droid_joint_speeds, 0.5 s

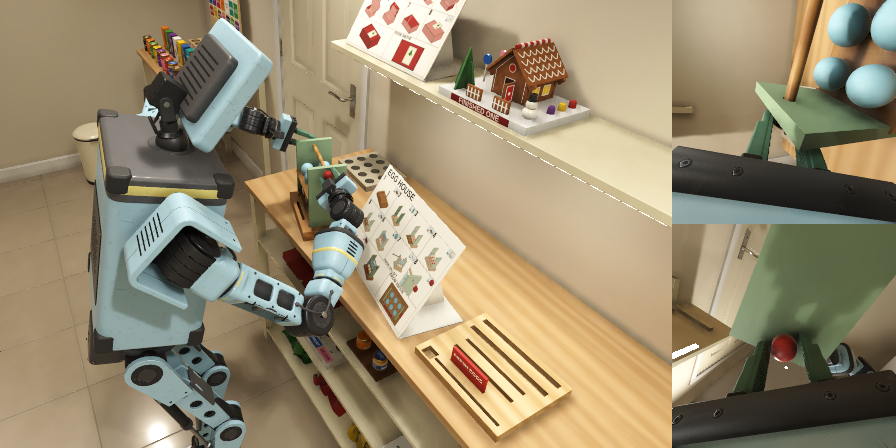R joints 58 8 -46 92 91 -37 -89, 502 142 228, 16 99 0, -75 13 -65, 37. L joints 115 85 -106 124 32 -32 -27, 533 372 231, 89 -18 -42, -41 7 -91, 25. Torso joints 478. Base. Camera -22 -1081 999, 33 74 -58, 92 -40 1

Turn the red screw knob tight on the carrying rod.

[-0.01, -0.01, 0.02, 0.00, -0.01, -0.02, -2.14, 0.67, 0.00, 0.00, 0.00, 0.00, 0.00, 0.00, 0.00, 1.00, 0.000, 0.000, 0.000, 0.000]
